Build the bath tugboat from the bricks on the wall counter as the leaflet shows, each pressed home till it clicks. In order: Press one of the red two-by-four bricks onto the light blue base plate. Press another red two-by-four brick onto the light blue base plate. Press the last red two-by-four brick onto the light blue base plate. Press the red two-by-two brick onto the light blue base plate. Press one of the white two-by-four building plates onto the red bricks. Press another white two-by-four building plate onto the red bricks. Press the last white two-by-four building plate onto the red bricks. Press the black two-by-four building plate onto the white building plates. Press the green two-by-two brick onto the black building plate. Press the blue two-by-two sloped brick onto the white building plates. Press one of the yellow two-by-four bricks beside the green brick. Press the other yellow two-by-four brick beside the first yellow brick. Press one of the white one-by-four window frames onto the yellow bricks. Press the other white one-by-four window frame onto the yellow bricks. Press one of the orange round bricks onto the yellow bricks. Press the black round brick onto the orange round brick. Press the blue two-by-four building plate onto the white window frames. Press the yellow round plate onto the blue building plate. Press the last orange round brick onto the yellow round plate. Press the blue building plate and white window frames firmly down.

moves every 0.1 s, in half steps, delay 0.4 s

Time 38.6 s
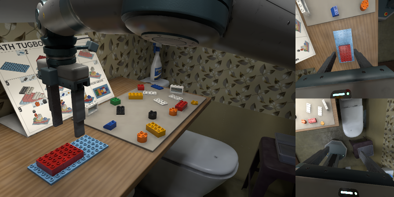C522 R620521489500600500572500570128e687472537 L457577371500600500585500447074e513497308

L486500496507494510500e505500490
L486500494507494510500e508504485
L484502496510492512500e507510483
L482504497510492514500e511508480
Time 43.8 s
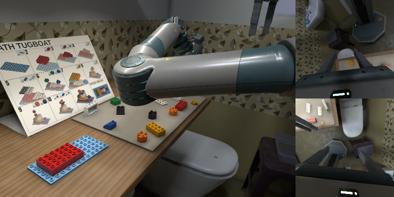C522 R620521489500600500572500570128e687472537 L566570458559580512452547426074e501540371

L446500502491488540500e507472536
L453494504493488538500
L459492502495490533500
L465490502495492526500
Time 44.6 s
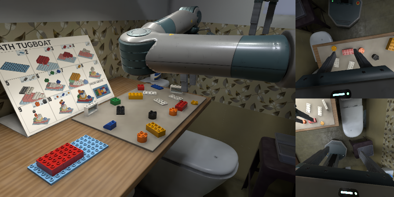C522 R620521489500600500572500570128e687472537 L547574459509600501449505414074e502526385

hold
hold
hold
hold
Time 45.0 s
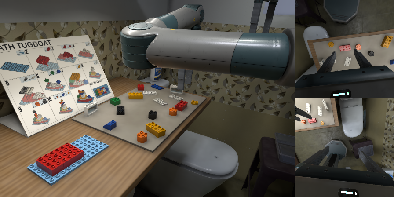C522 R620521489500600500572500570128e687472537 L543572459501600500452500412074e502523387

hold
L501500496
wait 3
L500518500e499502498
L500540500502500499505e497504490
L499562498e500514492
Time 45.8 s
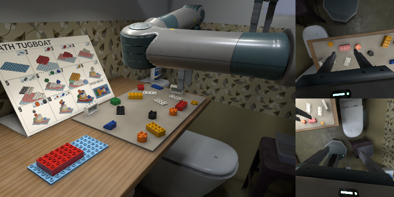C522 R620521489500600500572500570128e687472537 L543573459500600500452500412074e502523387

L499568498
L499558496501500502500
L501542498
L501520498
hold
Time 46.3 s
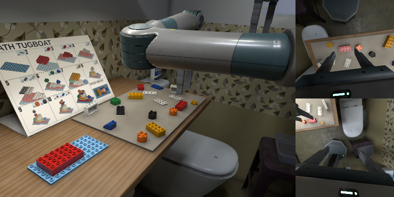C522 R620521489500600500572500570128e687472537 L543579459500600500452500412079e502524386

hold
hold
hold
hold
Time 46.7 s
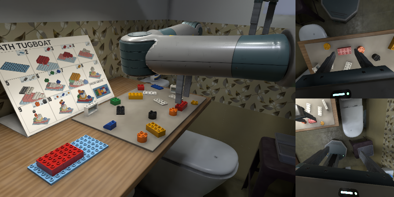C522 R620521489500600500572500570128e687471537 L543587459500600500452500412079e502528385

hold
L500516500
L500532500499500498500
L500540500
L500534500
L499520498
L501508498500500500460
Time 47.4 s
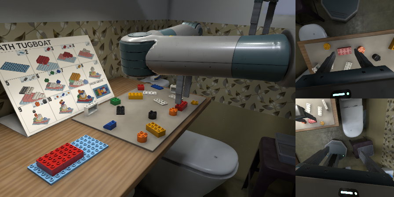C522 R620521489500600500572500570128e687471537 L543588459499600500452500412079e502528385

L501500498500500500460
L501498498500500500460
L502498499501500502490
L502496499501500502490
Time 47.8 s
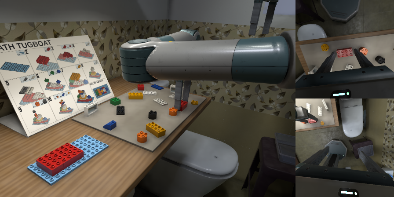C522 R620521489500600500572500570128e687471537 L542594459500600500452500412079e502532385

L501476498500500500490
L498454494500502500500
L481446479500512500500
L463454459500524500500
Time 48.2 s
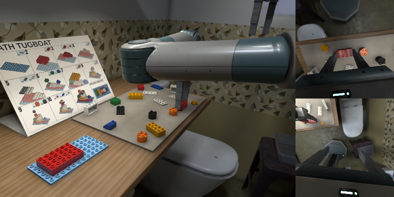C522 R620521489500600500572500570128e687471537 L542594459500600500452500412062e502532385

L439472437500536500500
L421486419500544500500
L412494409500550500500
L409496406500552500500
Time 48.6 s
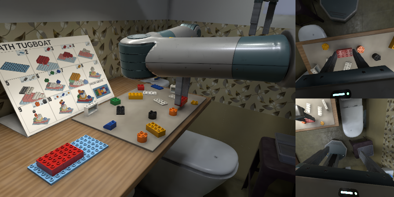C522 R620521490500600500572500570128e687471537 L541588457500600500449500414062e502529384

L410496408500552500500
L410496408500552500500e503490386
L410496408498554501500e508488393
L410496408498554501500e512490400
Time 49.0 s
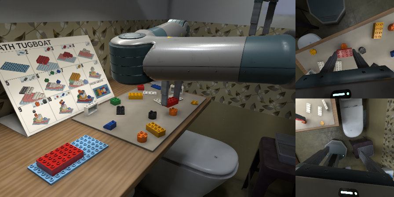C522 R620521489500600500572500570128e687471537 L527585444500600500428500431062e499527367

L412498408500554500500e516492401
L412498408501552502500e519494411
L410496408501552502500e521494416
L410494408499552502500e521492425
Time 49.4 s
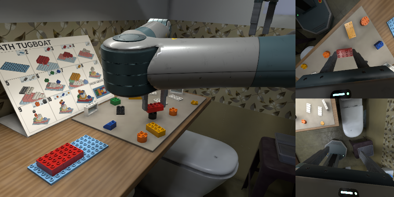C522 R620521489500600500572500570128e687471537 L511585428501600500410501457062e499526346

L410496408499554502500e522492433
L410496410501554502500e523492437
L412496409500554500500
L412496409500552500500
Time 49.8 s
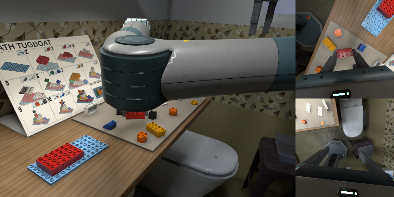C522 R620521489500600500572500570128e687471537 L495585412501600500401501488062e502524329

L412496409499552502500
L415496413499550502500
L428498426499544502500
L443502442501534502500
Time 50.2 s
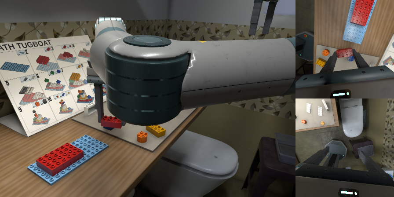C522 R620521489500600500572500570128e687471537 L479584396501600501402501520062e506523317

L466512464501522502500
L484520482
L498516494
L502508499
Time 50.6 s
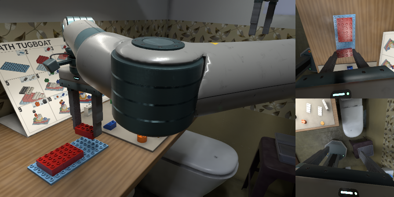C522 R620521489500600500572500570128e687471537 L464584382501600500412501547062e509522310

hold
hold
hold
hold
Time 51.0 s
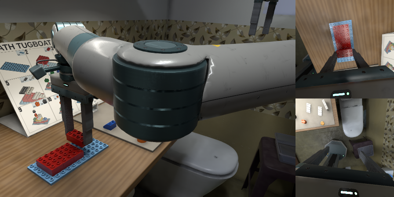C522 R620521489500600500572500570128e687472537 L461588378500600500415500553062e510523309

hold
hold
hold
L505494503
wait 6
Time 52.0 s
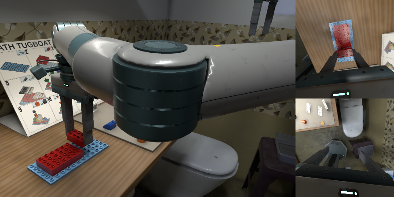C522 R620521489500600500572500570128e687471537 L461587378500600500415500553062e510523309

hold
L504498501498500501500
L505502503
L505518503499500502500
L504532499
L503532497
L501520498
L502510499
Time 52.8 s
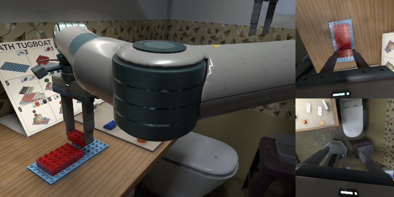C522 R620521489500600500572500570128e687471537 L461588379500600500415500553062e510523309

L502506499
L504506499
L502506499
L502512501
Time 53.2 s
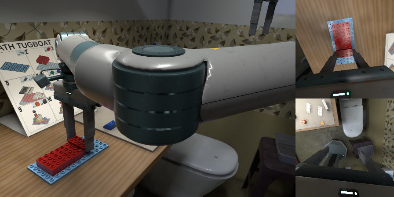C522 R620521489500600500572500570128e687471537 L461593379499600500415500553062e510524309

L502520499
L502528499
L502534499
hold
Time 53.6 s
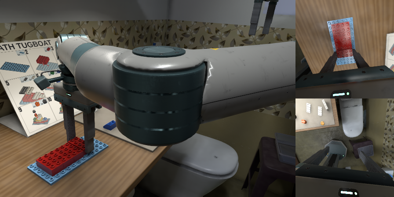C522 R620521489500600500572500570128e687471537 L461594379499600500415500553062e510524309

hold
hold
L504526499
L504514499
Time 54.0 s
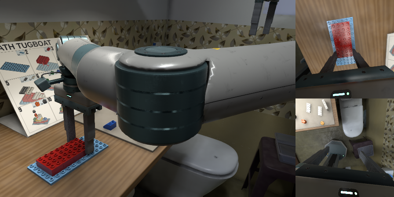C522 R621521489500600500572500570128e687471537 L461595379499600500415499553063e510525309

L504502499
L502498499
hold
hold
hold
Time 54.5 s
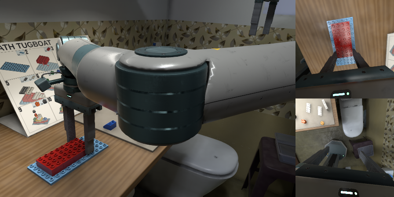C522 R620521489500600500572500570128e687472537 L461595379499600500415499553063e510525309

L504498501499500498512
hold
L504494501
L504476499
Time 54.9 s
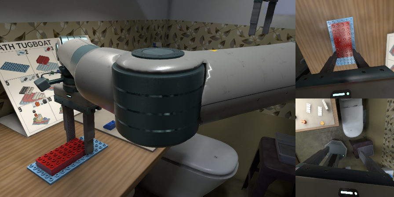C522 R620521489500600500572500570128e687472537 L461595379499600500415499553062e510525309

L505458503
L508450520500498500500
L515454543502494499496e484488530
L523470577500488500500
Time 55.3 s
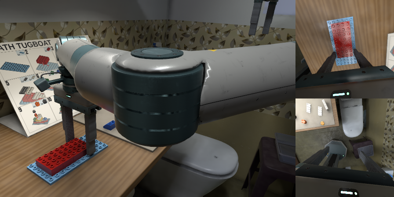C522 R620521489500600500572500570128e687471537 L461595379500600499415500553074e510525309

L529484602500484500500
L536496621500482500500
L538498626500480500496
L538500626500480500500
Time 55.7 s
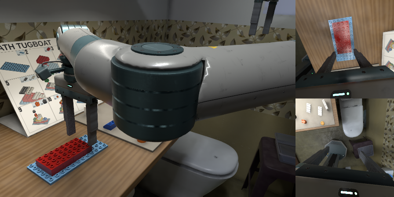C522 R620521489500600500572500570128e687471537 L462588382500600500415500552070e509523311

L538498626500480500500
L536498627500480500500
L539498628501480502495
L539498628501480502500e486498613
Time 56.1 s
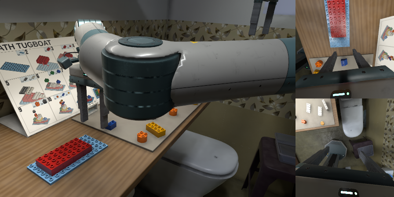C522 R620521489500600500572500570128e687472537 L467587401500600500410500543066e504524324

L539498628502480501500e491498616
L538498626502480499500
L538498626502480499496
L537500624500480500500
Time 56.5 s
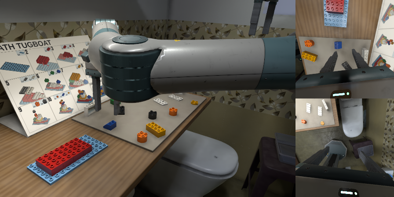C522 R620521489500600500572500570128e687471537 L473587423500600499405501531061e499526343

L536498627501480502500
L536498627501480502500
L538498626501482502496
L537500624501480502500
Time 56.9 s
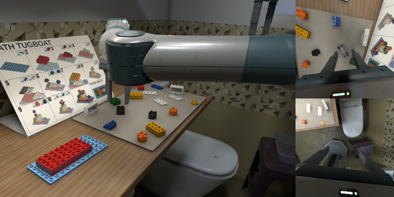C522 R620521489500600500572500570128e687471537 L480587446501600500402501519057e498525363

L537498624502480501500
L536498627502480501500
L536498625502482501496
L534498619501482502500
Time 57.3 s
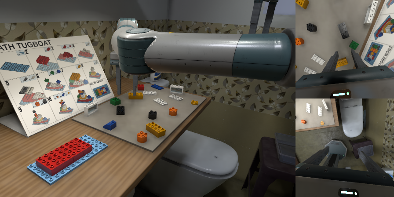C522 R620521489500600500572500570128e687471537 L486587468501600499400501507053e502526385

L532498607501482502500
L525498582501486504500
L517498556
L507498531502496501500
